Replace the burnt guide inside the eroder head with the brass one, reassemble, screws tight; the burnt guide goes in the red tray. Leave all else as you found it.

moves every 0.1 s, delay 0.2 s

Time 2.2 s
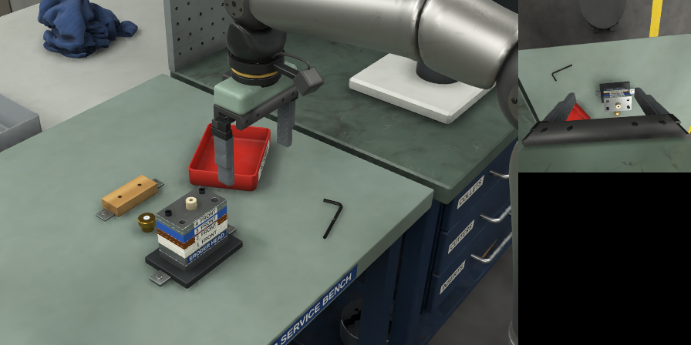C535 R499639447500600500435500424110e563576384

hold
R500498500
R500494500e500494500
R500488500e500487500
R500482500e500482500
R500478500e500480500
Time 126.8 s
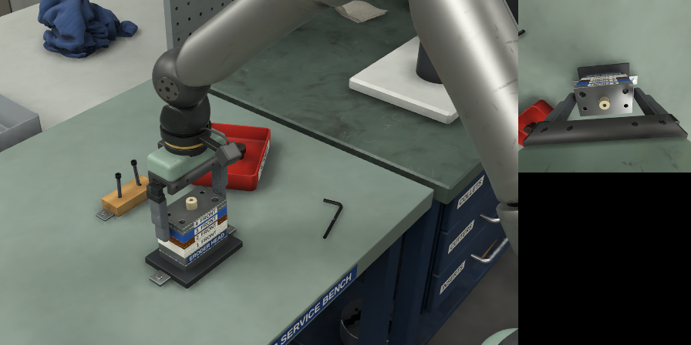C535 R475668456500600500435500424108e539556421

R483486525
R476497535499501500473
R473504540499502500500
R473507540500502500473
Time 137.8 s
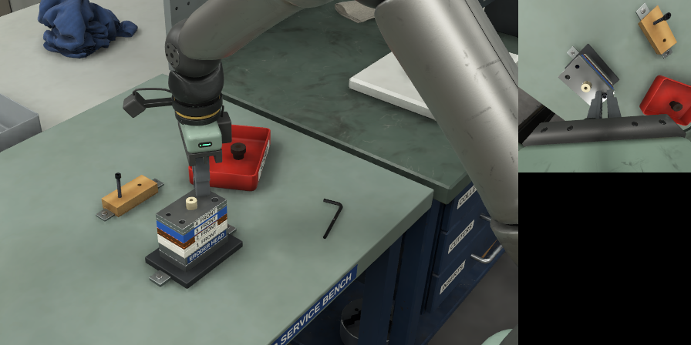C535 R479663464500600500489500599009e529555407

R500500500500533500500
R500500500500507500510
R500500500500477500507
R500500500500453500500
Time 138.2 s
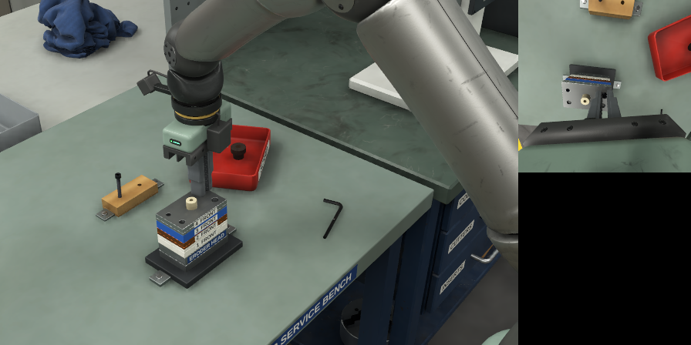C535 R479663464500600500549500587009e524556403

R500500500500443500500
R500500500500442500500e515497515
R500500500500442500500
R501499501500441500500
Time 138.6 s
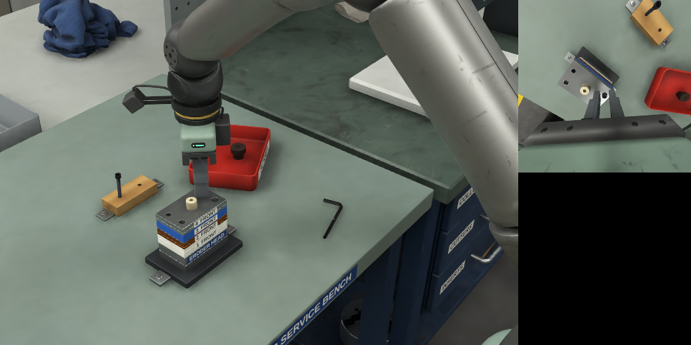C535 R478663464500600500482500598016e527555406

R500499500500442500500
R500500500499442500500
R500500500499442500500
R500500500500442500500
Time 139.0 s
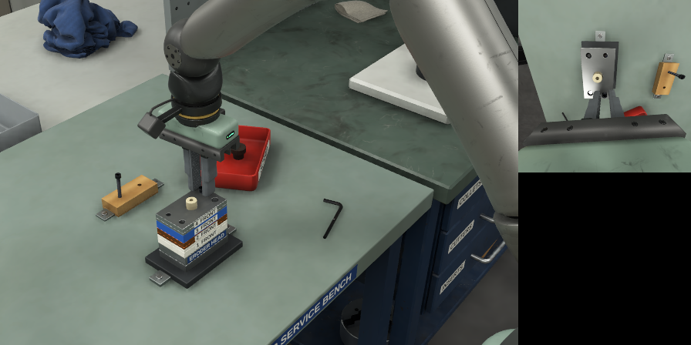C535 R479663464500600500412500547016e533554412

R500500500500441500500
R500500500500441500500
R500500500500442500500
R500500499500442500500e513503516
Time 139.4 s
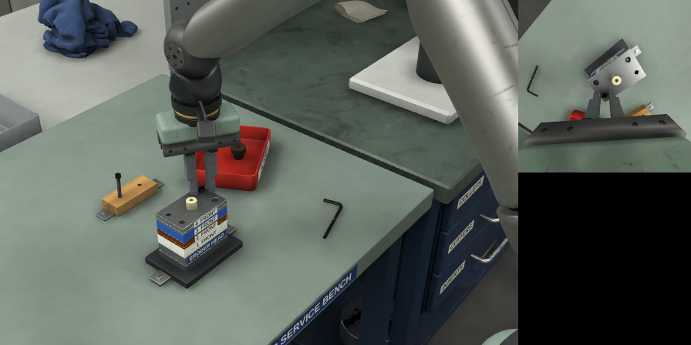C535 R479663464500600500408500460016e538555417

R500500500500442500500
R500500501499442500500
R500500499499442500500
R500500500500442500500
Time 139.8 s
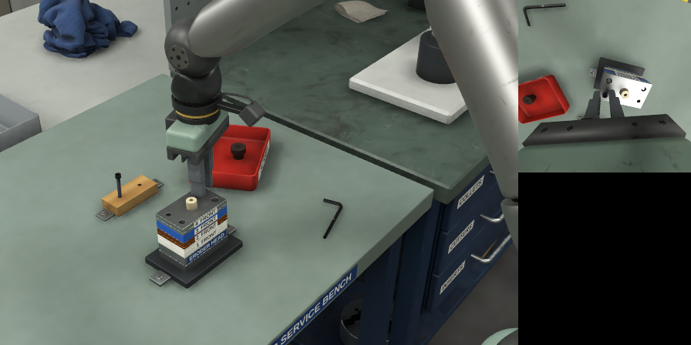C535 R479663464500600500474500404016e543556424

R500500500500441500500
R500500500500442500500
R500500501500442501500
R500500500500442501500e514510516
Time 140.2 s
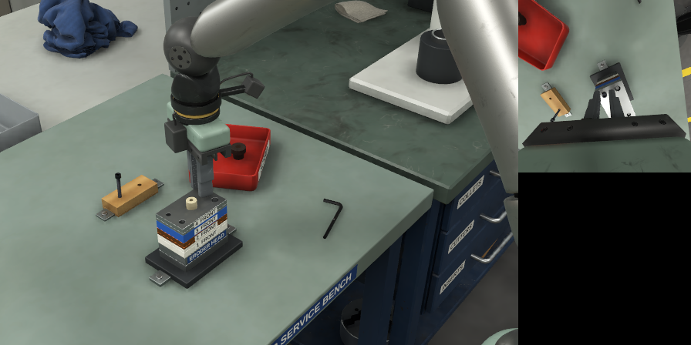C535 R479663464500600500559499419016e548558430

R500501500500442500500
R500500500500442500500
R500499500500441500500
R500500500500446500500
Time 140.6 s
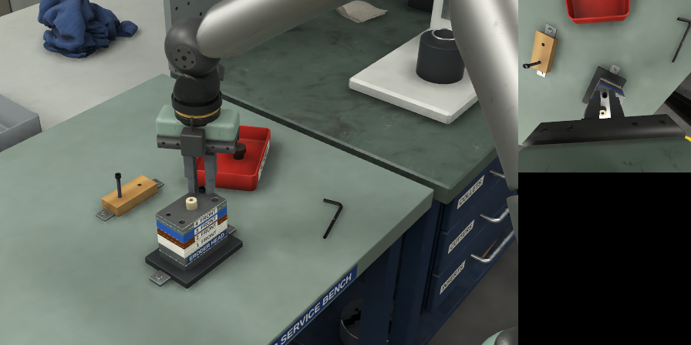C535 R479663464500600500600500496016e554563436

R500500500500467500500
R500500500500489500500
hold
hold
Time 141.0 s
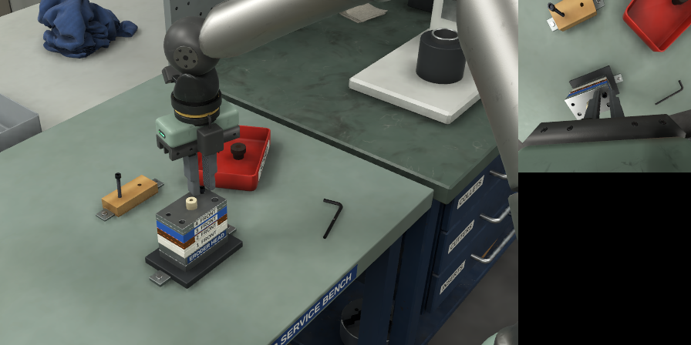C535 R479663464500600500583500556016e557567441

R500501499500525500485
R500501499500550500500e493490489
R499500499500558500500
R500500500500558500500
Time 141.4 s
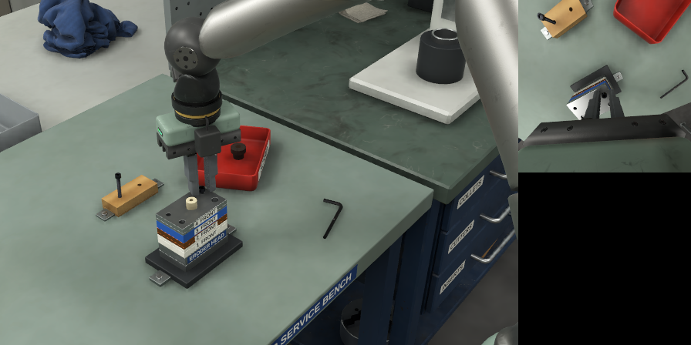C535 R479663464500600500595500532009e557566440

R500500500500558500500
R500499500500559500500
R500499500500559500500
R500500500500558499500
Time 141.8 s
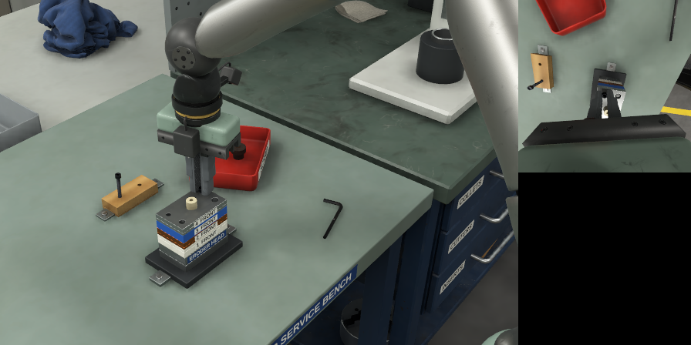C535 R479663464500600500584500447009e552561434

R500500500500558499500
R500500500500558500500e490495488
R500500500500558500500
R500499500500558500500
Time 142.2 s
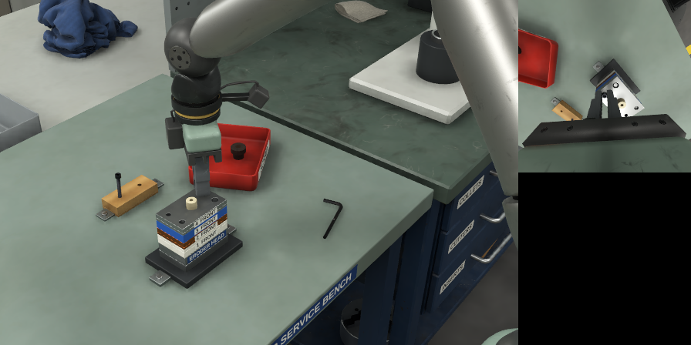C535 R479663464500600500511500401009e546557427

R500500500500558500500
R500500500500558500500
R500500500500559500500
R500500500500559500500
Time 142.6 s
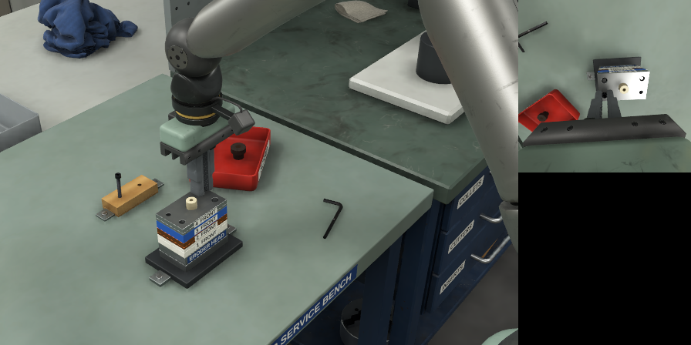C535 R479663464500600500429500429009e541555421

R500500500500558500500
R500500500500558500500e491499490
R500500500500558500500
R500500500500558500500
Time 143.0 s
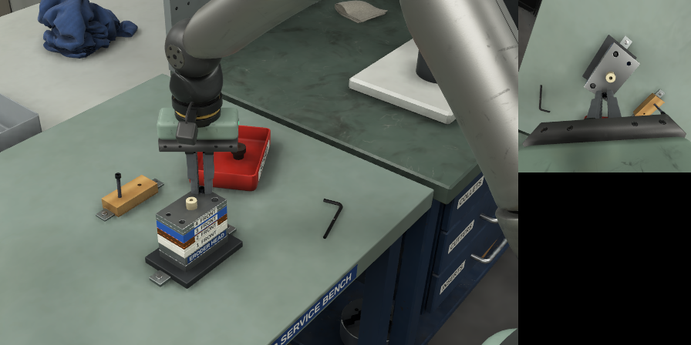C535 R479663464500600500401500512009e536554415

R500500500500558500500
R500500500500558500500
R500500500500558500500
R500500500500558500500
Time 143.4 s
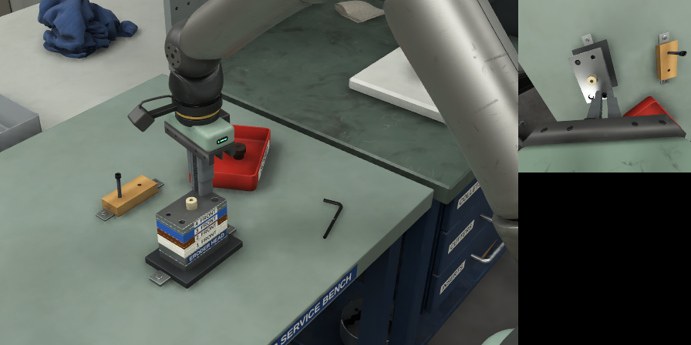C535 R479663464500600500447500585009e531554410

R500500500500559500500
R500500500500555500500
R500499500500533500500
R500499500500507500510
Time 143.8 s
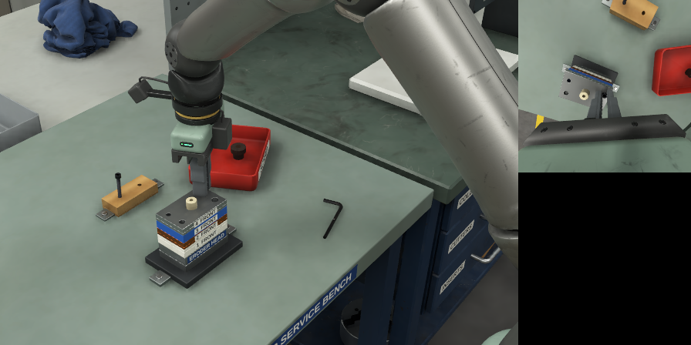C535 R479663464500600500533500595009e525555404

R500499500500477500507
R500500500500453500500e512497513
R500500500500443500500
R500500500500441500500
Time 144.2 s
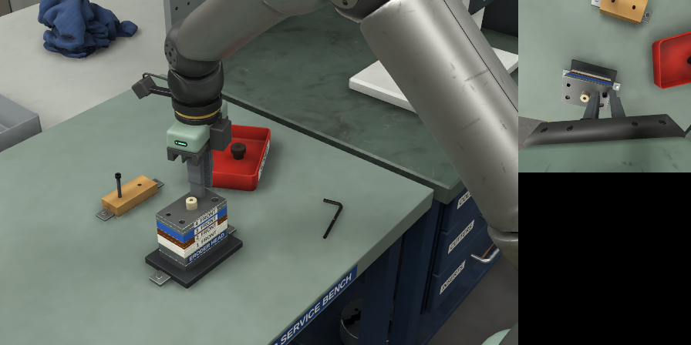C535 R479663464500600500526500597016e525556403

R500500500500442500500
R500500501500442500500
R500500500500441500500
R500500499500442500500
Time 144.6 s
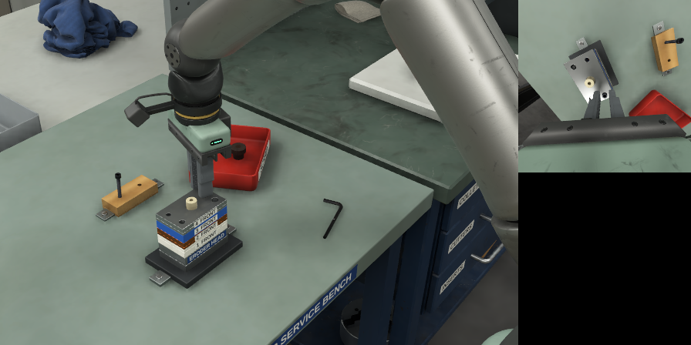C535 R479663464500600500441500581016e530554409

R500500500500442500500
R500500500500442500500e514501515
R500500500500441500500
R501500500500442500500
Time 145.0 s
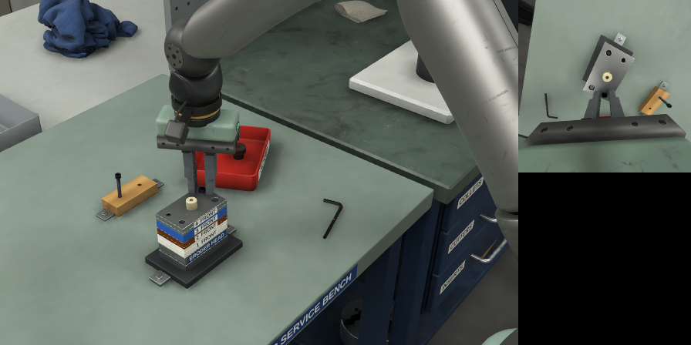C535 R478663464500600500400500504016e535554414

R500501500500442500500
R500501500500442500500
R500500500500442500500
R500499500500442500500
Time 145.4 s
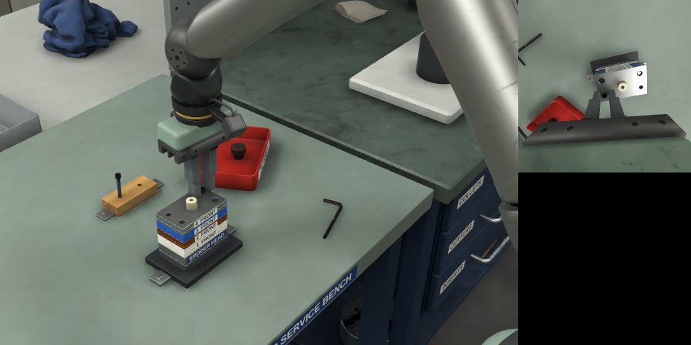C535 R479663464500600500434500425016e541555420

R500500500500442500500
R500501500500441500500
R500500500500441500500e513508516
R500500500500442500500
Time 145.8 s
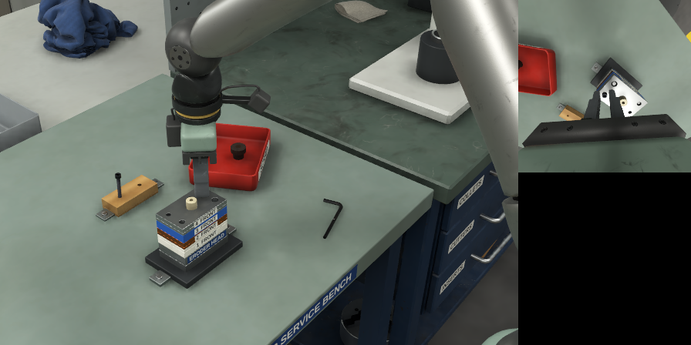C535 R479663464500600500518500402016e546557426

R500500500500442500500
R499500500500442500500
R500500500500442500500
R500500500500442500500e513511517
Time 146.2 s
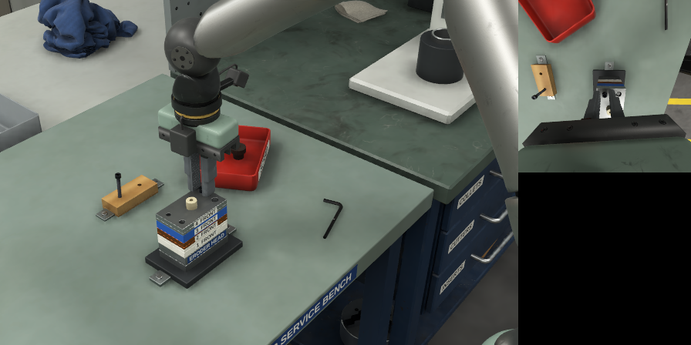C535 R478663464500600500588500453016e551560433

R501500500500442500500
R500501500500446501500
R500500500500467501500
R500500500500489500500
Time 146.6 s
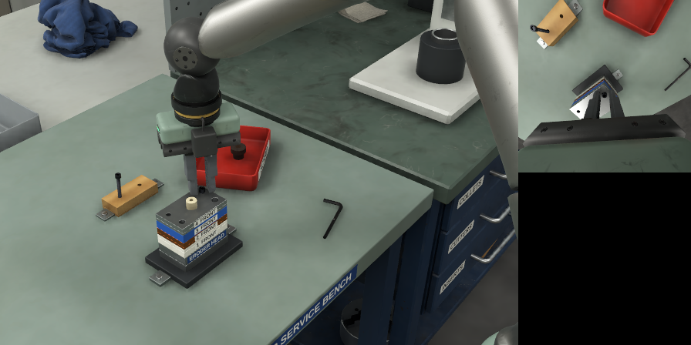C535 R479663464500600500592500538016e556565440

hold
R500500500500500500500
hold
R500500500500504500484
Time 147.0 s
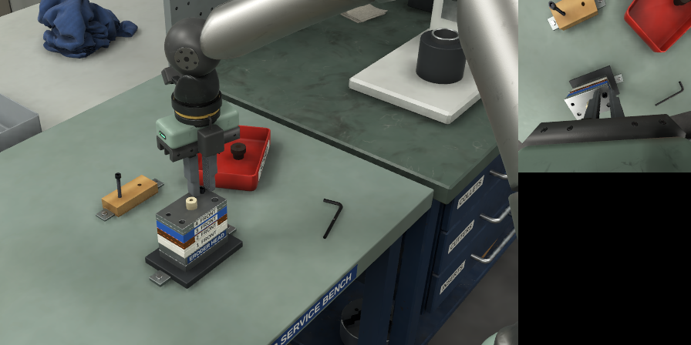C535 R478663464500600500583500556016e558567442

R500500500500525500500
R500500500500547500500
R500500500500557500500
R500500500500558500500
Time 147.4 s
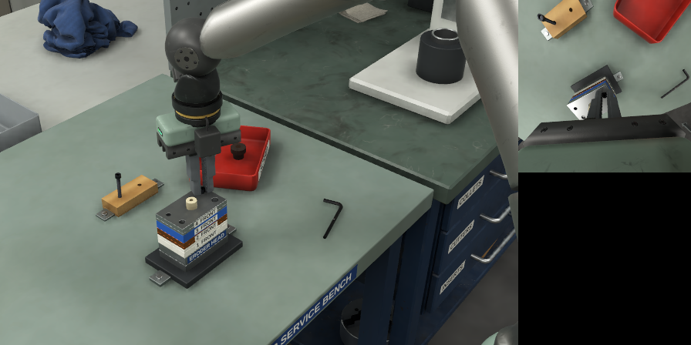C535 R479663464500600500595500532009e557566441

R500500500500558499500e489491486
R500500500500559499500
R500500500500559500500
R500500500500558500500
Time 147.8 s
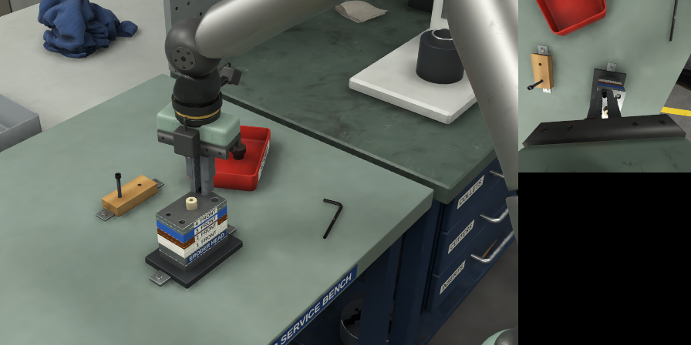C535 R479663464500600500584500446009e552561434

R500500500500558500500
R500500500500558500500
R500500500500558500500
R500500500500558499500e490496488
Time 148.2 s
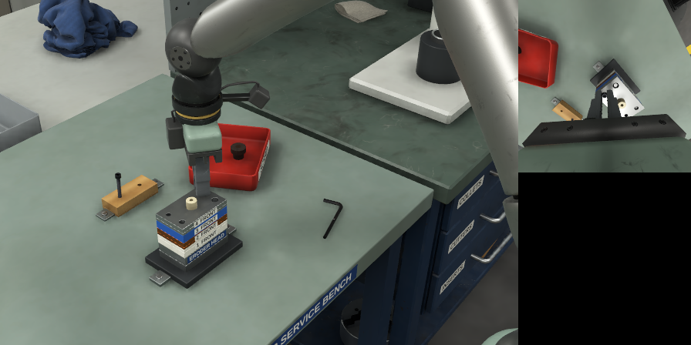C535 R479663464500600500511500401009e547557427

R500500500500558499500
R500500500500558500500
R500500500500559500500
R500500500500559500500
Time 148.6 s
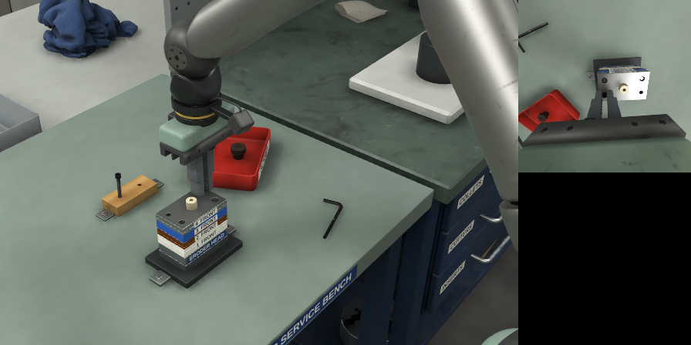C535 R479663464500600500429500429009e541555422

R500500500500558500500
R500500500500558500500
R500500500500558500500
R500500500500558500500
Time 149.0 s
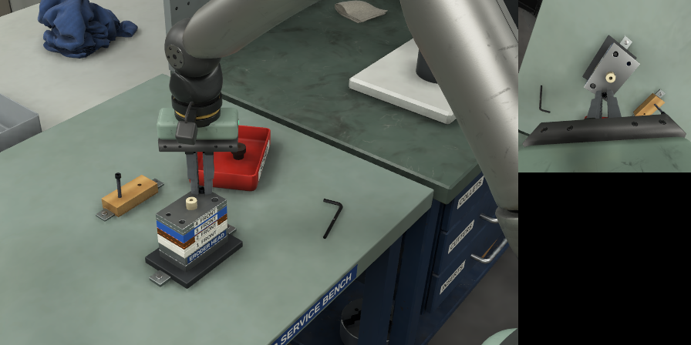C535 R479663464500600500401500512009e536554416

R500500500500558500500e491500489
R500500500500558499500
R500500500500558499500
R500500500500558500500
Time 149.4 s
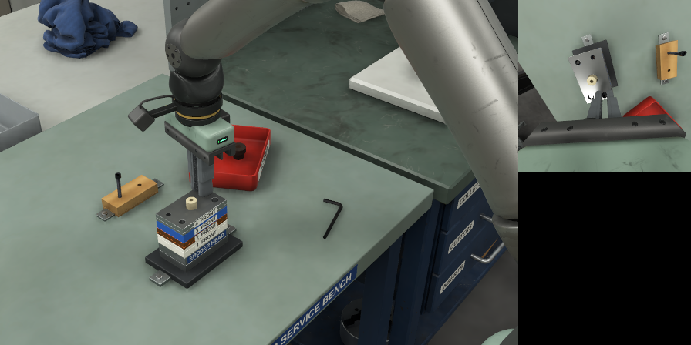C535 R479663464500600500447500585009e531554410

R500500500501559500500
R500500500500555500500
R500500500500533500500
R500500500500507500510
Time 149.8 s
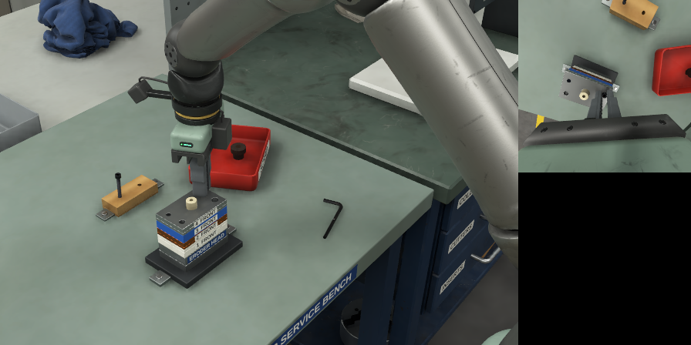C535 R479663464500600500533500594009e526555405

R500500500500477500507
R500500500500452500500
R500500500500443500500
R500499500501442500500e515497514
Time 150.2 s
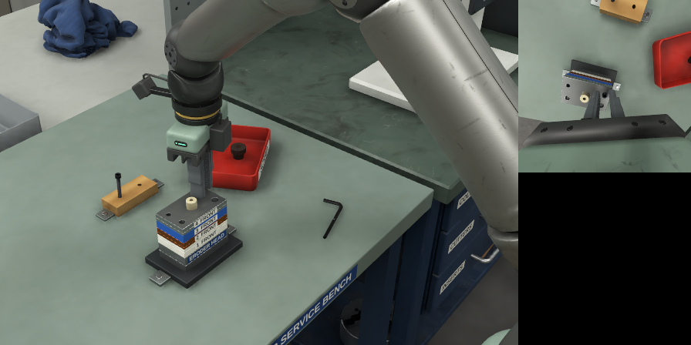C535 R479663464500600500526500596016e525556404

R500499500500441500500
R501500500500442500500
R500501500500442500500
R500500500500442500500
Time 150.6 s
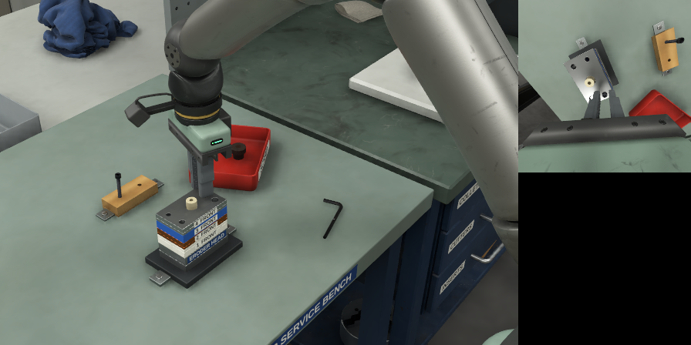C535 R479663464500600500441500581016e531555410

R500500500500442500500
R500500500500441500500
R500500500499441500500
R500500500499442500500
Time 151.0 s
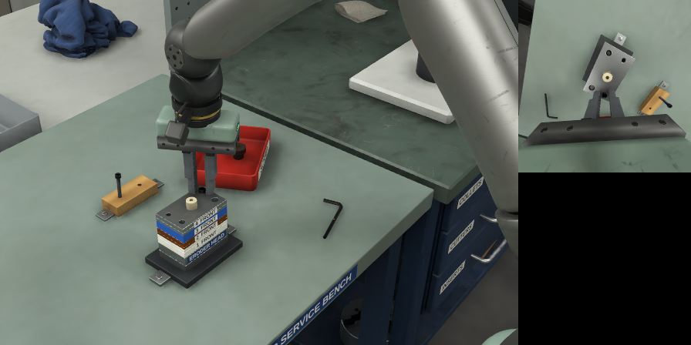C535 R479663464500600501400500504016e535554415

R500500500500442500500
R500500500501442500500e513503515
R500500500500442500500
R500500500500442500500
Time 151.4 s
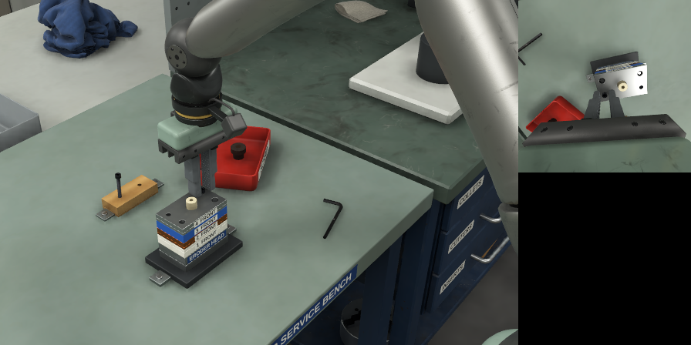C535 R479663464500600500435500424016e540555420

R500500500500442500500
R500501500500442500500
R500500500500442500500
R500500499500442500500
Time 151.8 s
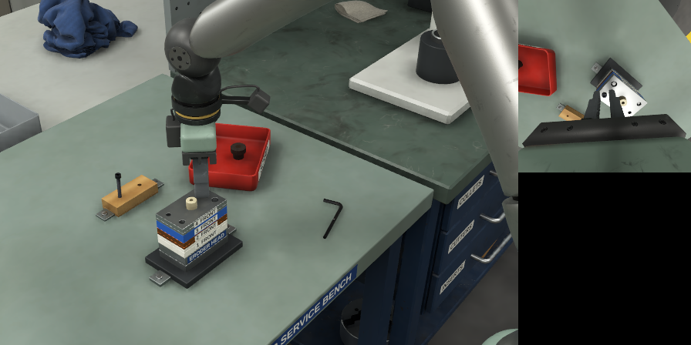C535 R479663464500600500518500402016e546557427

R500500500500442500500
R500500501500442500500e513510517
R500500500500441500500
R500500500500441500500
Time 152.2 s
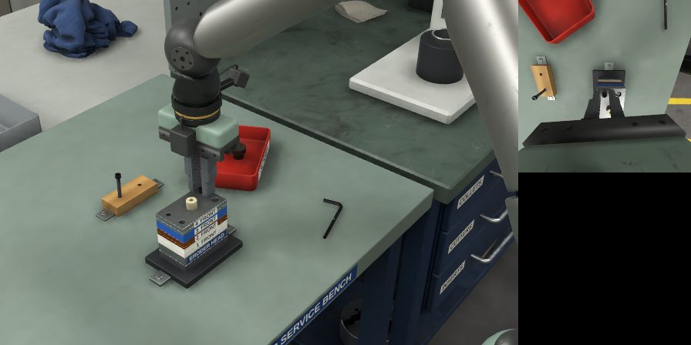C535 R479663464500600500588500452016e551560433

R500501500500442500500
R500501500500446500500
R500500500500467500500
R500500500500489500500
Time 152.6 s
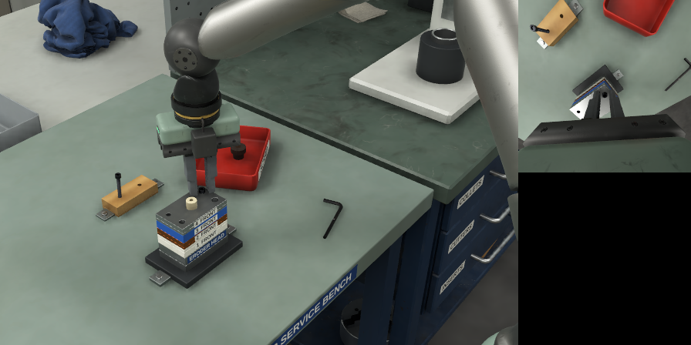C535 R479663464500600500592500539016e556565440

R500500500
hold
R500500500500505500484
R500500500500525500500
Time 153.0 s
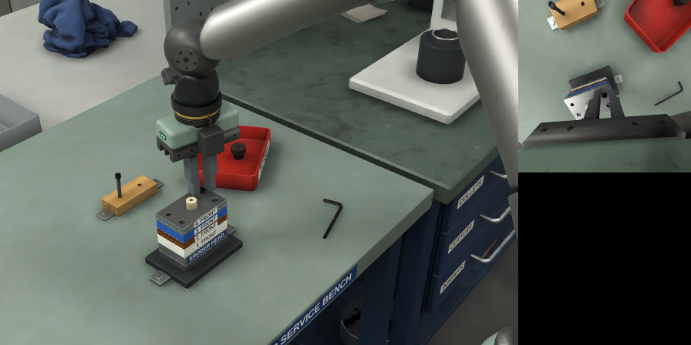C535 R479663464500600500583500556016e558567442

R500500500500547501500e494491490
R500500500500557500500
R500500500500558500500
R500500500500558500500
